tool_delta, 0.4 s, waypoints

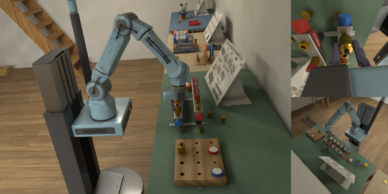R 97 649 1171, 0 100 0, -100 0 -6, 30. Base. Camera 1591, -5 44 90, 99 11 0

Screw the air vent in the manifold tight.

R512505502499499602470
